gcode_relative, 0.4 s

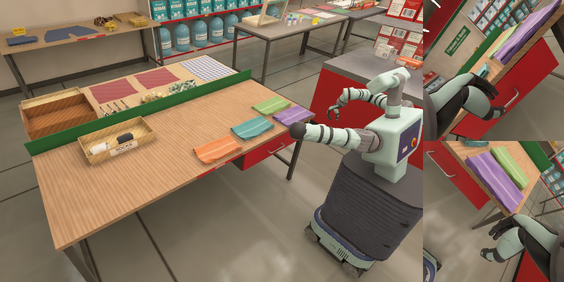R 444 -116 831, -34 0 -94, 94 0 -34, 30, tips 12 18 104, 18 61 105, 3 61 105. L 480 187 774, 23 0 -97, -97 0 -23, 25, tips 13 -20 104, 18 -58 105, 3 -58 105. Base. Camera -214 1388 1814, 62 -45 -64, -59 -81 0

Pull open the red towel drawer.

T1 G91 G1 X0.0 Y0.0 Z0.0 A0.0 B0.0 C0.0 S29.6
T2 G91 G1 X9.1 Y21.3 Z-27.5 A0.1 B-13.2 C-0.4 S25.4
